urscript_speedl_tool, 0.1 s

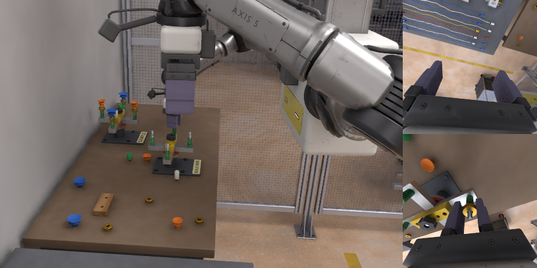R -79 610 1492, 0 100 0, 32 0 95, 24. L -24 205 618, 0 100 0, -4 0 100, 94. Base. Camera 1592, 1 40 92, 100 -4 0

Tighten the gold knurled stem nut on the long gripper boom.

speedl(in_tool([0.000, 0.000, 0.000, 0.00, 0.00, 2.01]), a=5) # right
rq_move(254) # right
speedl(in_tool([0.000, 0.000, 0.000, 0.00, 0.00, 0.00]), a=5) # left
rq_move(0) # left
set_base([0.000, 0.000, 0.00])
